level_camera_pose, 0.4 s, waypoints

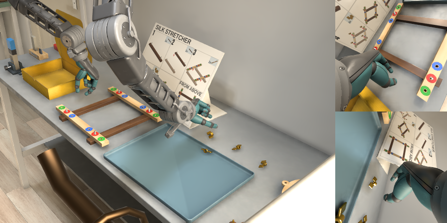R 155 734 1182, 82 54 16, -18 -2 98, 30, tips 15 16 125, 15 78 125, 6 44 74, -10 40 66. L -336 737 1406, -42 90 -9, -89 -43 -17, 10, tips 15 -29 124, 16 -64 125, 6 -43 74, -10 -40 66. Base. Camera 1599, 0 51 86, 100 0 0
R539684545582554516482498598030t500500500i500500500m500500500r500500500 L416684601458590491411457483010t500500500i500500500m500500500r500500500 B500500500

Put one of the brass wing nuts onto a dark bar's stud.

R537697545582554516482498598029t500502499i500499500r500500501 L416684601458590492411457483010r501500500
